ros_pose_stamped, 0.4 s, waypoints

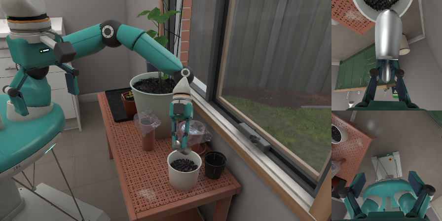R 485 -84 480, 0 0 -100, -18 -98 0, 96. L 659 206 231, 22 -61 -76, 98 16 15, 17. Camera 861 -362 702, -35 79 -50, 91 42 2
right_pose: {position: {x: 0.4848, y: -0.0838, z: 0.4801}, orientation: {x: 0.996, y: -0.092, z: -0.002, w: 0.001}}
right_gripper: {position: 0.0960}
left_pose: {position: {x: 0.6592, y: 0.2056, z: 0.2313}, orientation: {x: 0.628, y: 0.696, z: -0.164, w: 0.306}}
left_gripper: {position: 0.0172}

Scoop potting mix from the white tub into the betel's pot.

right_pose: {position: {x: 0.4850, y: -0.0841, z: 0.4804}, orientation: {x: 0.996, y: -0.092, z: -0.002, w: 0.001}}
left_pose: {position: {x: 0.6590, y: 0.2143, z: 0.1940}, orientation: {x: 0.595, y: 0.677, z: -0.231, w: 0.366}}
left_gripper: {position: 0.0000}
